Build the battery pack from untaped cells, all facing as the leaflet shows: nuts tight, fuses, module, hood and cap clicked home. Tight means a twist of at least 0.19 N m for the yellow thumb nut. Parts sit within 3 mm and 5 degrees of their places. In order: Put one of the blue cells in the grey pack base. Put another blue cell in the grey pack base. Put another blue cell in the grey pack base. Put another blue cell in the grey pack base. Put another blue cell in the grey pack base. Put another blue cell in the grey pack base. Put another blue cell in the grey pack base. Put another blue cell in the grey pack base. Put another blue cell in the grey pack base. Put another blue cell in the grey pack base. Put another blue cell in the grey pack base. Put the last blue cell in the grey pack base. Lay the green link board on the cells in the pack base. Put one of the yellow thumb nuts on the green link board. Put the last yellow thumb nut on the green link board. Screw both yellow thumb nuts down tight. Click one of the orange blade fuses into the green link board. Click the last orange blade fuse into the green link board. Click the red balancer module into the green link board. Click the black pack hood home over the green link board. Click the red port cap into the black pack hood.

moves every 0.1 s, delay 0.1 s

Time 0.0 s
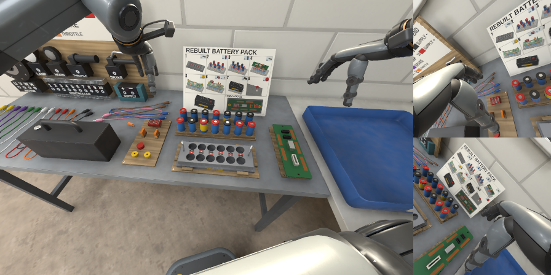C547 R583555347500600500474500597096t517487622i529606624m506607625r482607621e622566263 L456558365499600501525501403096t517513622i529394623m506393625r482393621e398532282 E486548

hold
B499500495
B498500484
B497500467
R502500499 L502499499 B495500452
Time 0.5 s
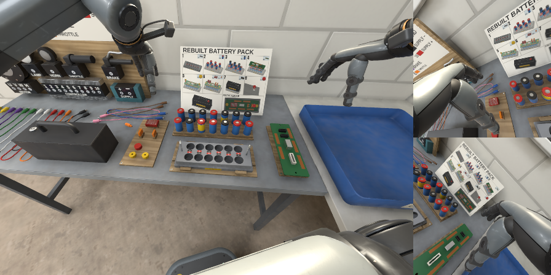C547 R583555347500600500474500597096t517487622i529606623m506607625r482607621e622566264 L456558365500600500525501403096t517513622i529394623m506393625r482393621e398532280 E486548

R503500499 L504499500 B493500440
R503500498 B492500434
B492501430
B492501431
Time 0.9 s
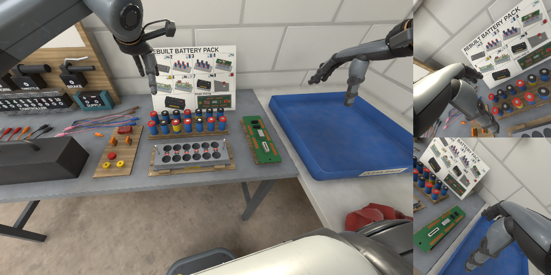C547 R583555346500600500475500597096t517487622i529606623m506607625r482607621e620566266 L456558365499600500525501403096t517513622i529394623m506393625r482393621e396532279 E486548

B492500436
B493500445
B494500455
B496500469
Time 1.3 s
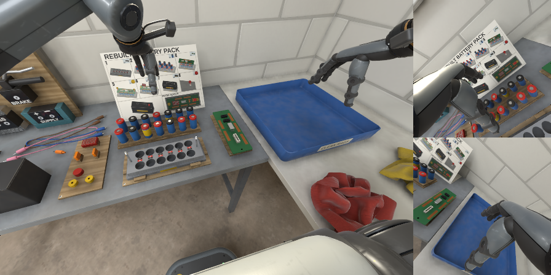C547 R583555346500600500474500597096t517487622i529606623m506607625r482607621e620567265 L456557365499600500525501403096t517513622i529394623m506393625r482393621e397532280 E486548

R498500501 L498501500 B498500486
R497500502 L496501500
hold
hold
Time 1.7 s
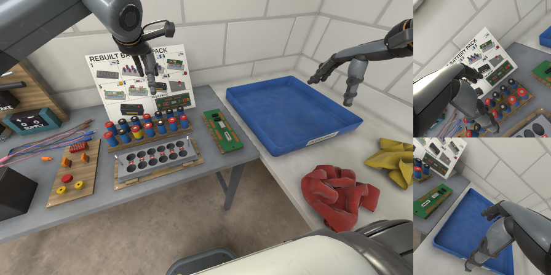C547 R583555347500600500474500597096t517487622i529606623m506607625r482607621e622566263 L455558365499600500525501403096t517513622i529394623m506393625r482393621e398532281 E486548

hold
hold
hold
L500500500
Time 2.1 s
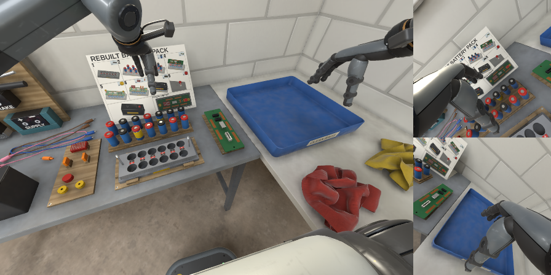C547 R583555347500600500474500597096t517487622i529606623m506607625r482607621e621566263 L455558365499600500525501403096t517513622i529394623m506393625r482393621e398532281 E486548

hold
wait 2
E512502
E538506
E567511
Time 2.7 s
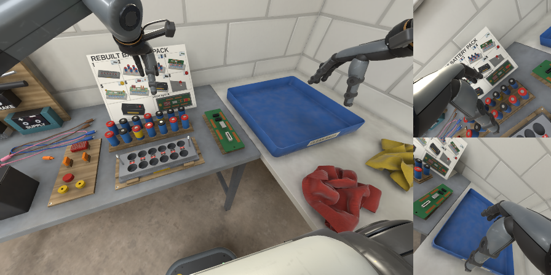C548 R584555346500600500475500597096t517487622i529606623m506607625r482607621e622566262 L457558365499600500524501403096t517513622i529394623m506393625r482393621e399532283 E486548

E583514
E577513
E552509
hold
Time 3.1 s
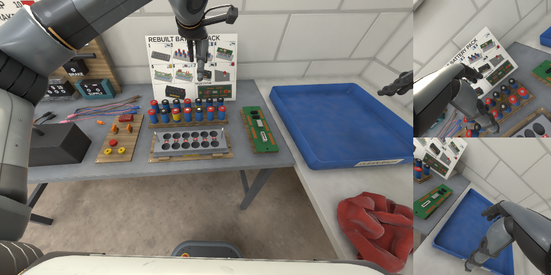C551 R618554311500600500509500600096t517487622i529606623m506607625r482607621e625565219 L504557372500600501491501400096t517513622i529394623m506393625r482393621e422531314 E506551

hold
hold
hold
hold
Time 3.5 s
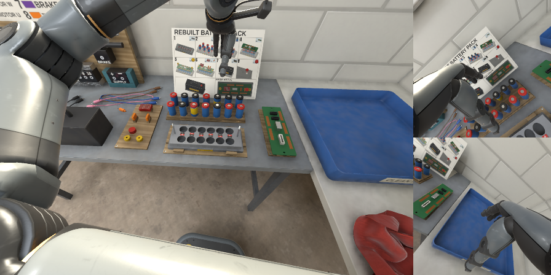C551 R622554304500600500515500599096t517487622i529606623m506607625r482607621e624565212 L513556372500600501485501401096t517513622i529394623m506393625r482393621e427531318 E509552

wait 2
Lr500502500
Lr502520501
Lr504551488
Lr505561459
Lr503541450
hold
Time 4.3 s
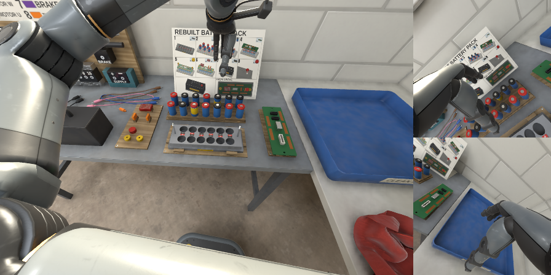C551 R622554304500600500515500599096t517487622i529606623m506607625r482607621e624565212 L513556372500600501485501401096t517513622i529394623m506393625r487455593e427531318 E509552

hold
Lr500500494
Lr500499496
Rr500499500 Lr500499497
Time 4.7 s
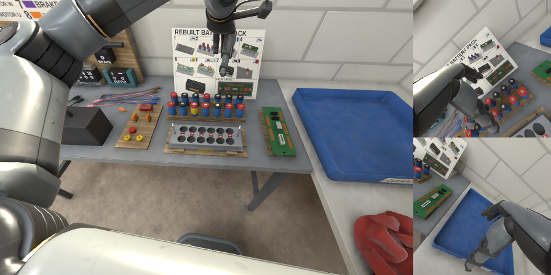C551 R622554304500600500515500599096t517487622i529606623m506607625r482607621e624565212 L513556372500600501485501401096t517513622i529394623m506393625r487461570e427531318 E509552

Rr502480501
Rr504449488
Rr505439458
Rr503460449
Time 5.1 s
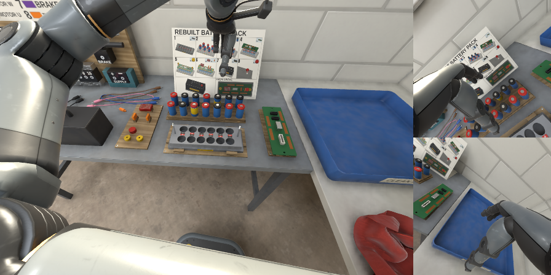C551 R622554304500600500515500599096t517487622i529606623m506607625r486566615e624565212 L513556372500600501485501401096t517513622i529394623m506393625r487460567e427531318 E509552

Rr500487463
hold
Rr500500495
hold
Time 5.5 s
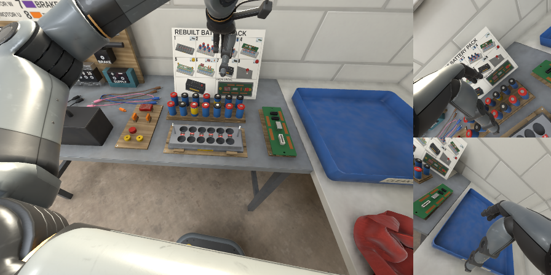C551 R622554304500600500515500599096t517487622i529606623m506607625r487540569e624565212 L513556372500600501485501401096t517513622i529394623m506393625r487460567e427531318 E509552

Re500505505
Re500511510
Re499514513
R493503505t500505502i499495501m500494500 L493502499t500495502i499505501m500506500
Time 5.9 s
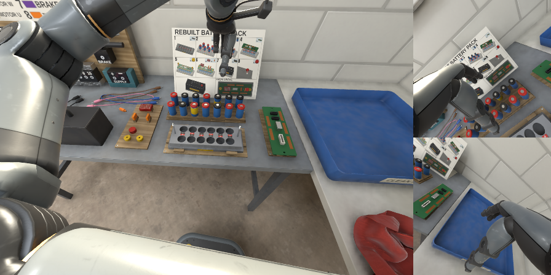C551 R622554304500600501515499599096t517487622i529606623m506607625r487540567e624567214 L513556372500600501485501401096t517513622i529394623m506393625r487460567e427531318 E509552

R482508515t500511502i499489501m500489500e502494502 L479507497500499500500t500489502i499511501m500511500
R471512523500499500500t500511502i499488501m500488500e504487501 L466511495t500489502i499512501m500512500
R463515529t500511500i499488500m500488500e505483506 L456514493500499500500t500489500i499512500m500512500
R459516533500499500500t500510500i499489500m500488500e505480514 L452516493500498500500t500490500i499511500m500512500
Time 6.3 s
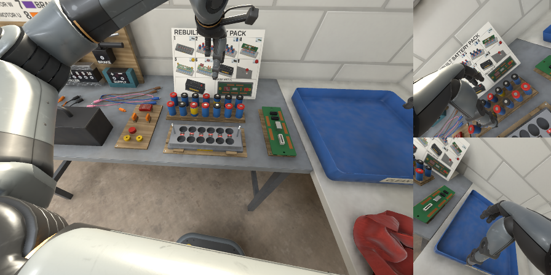C551 R613558312500600500514500599080t517498624i528593625m506595625r487540567e625564218 L502560370500600501486501401080t517502624i528406625m506405625r487460567e414533314 E509552

R459517534501498500500t500509500i499489500m500488500e505480517 L452517493499498500500t500491500i499511500m500512500
R459517534t500511500i499489500m500488500e504471518 L454516492499498500500t500489500i499511500m500512500
R458518534501498500500t500510500i499489500m500488500e503460519 L453516492t500490500i499511500m500511500
R461516530t500509500i500495500m500495500e499455521 L457514493499499500500t500491500i500505500m500505500
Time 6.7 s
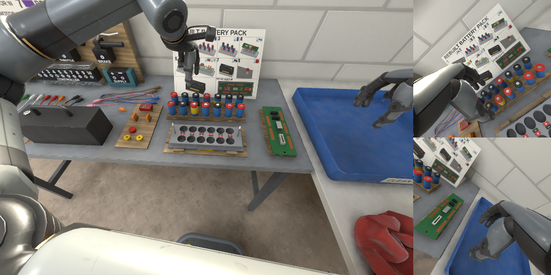C551 R597565325500600499513501599056t517509624i527581625m506581625r487540567e627554224 L483566367500600501488501401056t517491624i527419625m506419625r487460567e400535305 E509552

R469514525t500499500e499476523 L463513494499499500500t500502500m500501500
R475511522t500510499i499493499m500494499r500500498e500509532 L468511495500498500500t500491499i499507499m500506499r500500499
R472513525501499502500t500503500i500498500m500498500r500500499e500529542 L468511495t500497500i500502500m500502500r500501500
R466516529i500498500m500498500 L461513494499499500500t500496500m500501500r500501500
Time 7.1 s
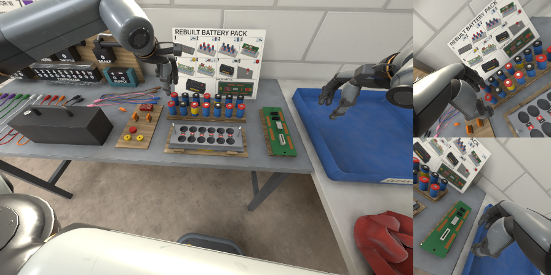C551 R582572337500600500511500599037t517519624i526572625m506573624r487540566e627549241 L465573364500600501491501400038t517482624i526428625m506427624r487460566e386534289 E509552

R460517532501498500500t499500500i500502500m500501500r500500501 L454515493499498500500r500500501
R456517533t500501500m500501500 L451516492r500499500
R457518533 L455515493500498500500
R460518532501499500500 L465512494
